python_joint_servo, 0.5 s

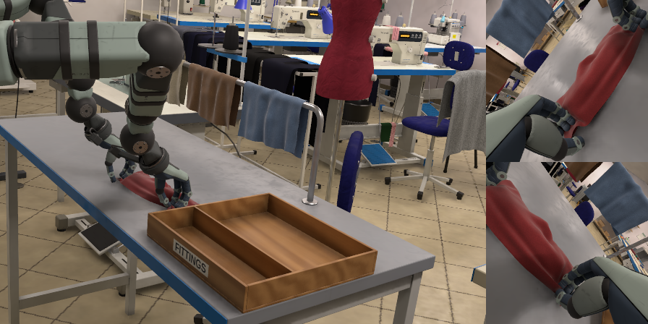R joints 101 29 47 108 33 38 -29, 517 -127 831, 5 1 -100, 99 13 5, 2, tips 14 36 100, 17 49 103, 3 52 103, -11 51 102. L joints 107 9 41 108 42 33 1, 492 73 833, -1 -1 -100, -100 4 1, 19, tips 13 -23 104, 17 -55 105, 4 -55 105, -10 -55 102. Torso joints 749. Base. Camera -175 -1245 1354, 59 75 -30, 80 -60 9
right.servo_j([1.755, 0.500, 0.824, 1.881, 0.580, 0.665, -0.507])
right.gripper.move(0.002)
right.move_thumb(0.014, 0.036, 0.100)
right.move_index(0.017, 0.049, 0.103)
right.move_middle(0.003, 0.052, 0.103)
right.move_ring(-0.011, 0.051, 0.102)
left.servo_j([1.866, 0.156, 0.720, 1.883, 0.733, 0.582, 0.021])
left.gripper.move(0.019)
left.move_thumb(0.013, -0.023, 0.104)
left.move_index(0.017, -0.055, 0.105)
left.move_middle(0.004, -0.055, 0.105)
left.move_ring(-0.010, -0.055, 0.102)
torso.move(0.749)
base.move(0.000, 0.000, 0.000)

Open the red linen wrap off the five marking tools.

right.servo_j([1.748, 0.496, 0.822, 1.871, 0.572, 0.664, -0.512])
right.gripper.move(0.009)
right.move_thumb(0.013, 0.031, 0.103)
right.move_index(0.017, 0.051, 0.104)
right.move_middle(0.003, 0.052, 0.104)
right.move_ring(-0.011, 0.049, 0.102)
left.servo_j([1.861, 0.155, 0.718, 1.877, 0.730, 0.577, 0.017])
left.move_thumb(0.013, -0.024, 0.104)
left.move_middle(0.003, -0.055, 0.106)
